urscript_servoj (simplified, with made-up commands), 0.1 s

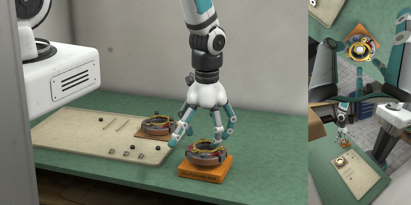R joints 18 51 107 0 22 73, 526 -152 104, 0 0 -100, -2 -100 0, 77, tips 0 -46 147, 110 -35 132, 27 37 147, -27 38 147, -111 -36 131. Torso joints 858. Base. Camera -559 -677 667, 79 49 -37, 52 -85 -2
servoj([0.3173, 0.8951, 1.8595, 0.0041, 0.3874, 1.2709])
rq_move(131)
set_thumb([0.000, -0.046, 0.147])
set_index([0.110, -0.035, 0.132])
set_middle([0.027, 0.037, 0.147])
set_ring([-0.027, 0.038, 0.147])
set_little([-0.111, -0.036, 0.131])
set_torso([0.858])
set_base([0.000, 0.000, 0.0000])

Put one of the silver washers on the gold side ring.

set_thumb([0.000, -0.047, 0.147])
set_index([0.113, -0.037, 0.129])
set_ring([-0.027, 0.037, 0.147])
set_little([-0.112, -0.036, 0.130])
set_base([0.000, 0.000, 0.0001])
